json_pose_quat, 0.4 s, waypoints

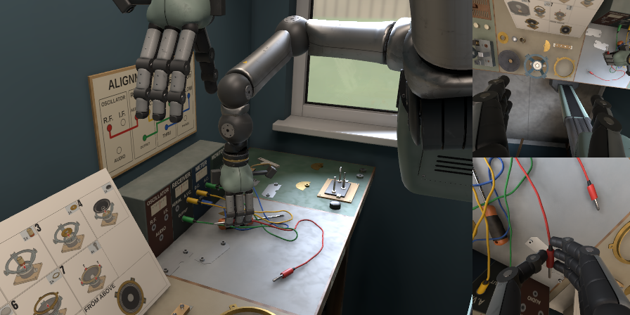R 468 -70 110, 0 0 -100, -59 81 0, 7, tips 0 -14 144, 23 7 145, 0 11 147, -23 9 146. L 402 273 494, 0 0 -100, 0 -100 0, 126, tips 0 76 145, 23 -74 147, 0 -74 147, -23 -74 147. Base. Camera 139 767 622, 34 -87 -37, -93 -36 0
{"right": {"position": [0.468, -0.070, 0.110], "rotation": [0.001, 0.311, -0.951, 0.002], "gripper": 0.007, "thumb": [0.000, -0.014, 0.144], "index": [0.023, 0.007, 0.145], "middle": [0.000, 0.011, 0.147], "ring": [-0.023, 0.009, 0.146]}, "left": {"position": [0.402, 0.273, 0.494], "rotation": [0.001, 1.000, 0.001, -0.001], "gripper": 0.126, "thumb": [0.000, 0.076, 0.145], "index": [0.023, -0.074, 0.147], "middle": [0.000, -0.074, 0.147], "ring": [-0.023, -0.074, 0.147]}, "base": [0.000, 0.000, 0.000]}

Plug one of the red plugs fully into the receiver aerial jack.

{"right": {"position": [0.535, -0.088, 0.104], "rotation": [-0.001, 0.071, -0.997, 0.005], "gripper": 0.000, "thumb": [0.000, 0.004, 0.135], "index": [0.023, -0.001, 0.142], "middle": [0.000, -0.001, 0.142], "ring": [-0.023, 0.000, 0.142]}, "left": {"rotation": [0.000, 1.000, 0.001, -0.001]}}
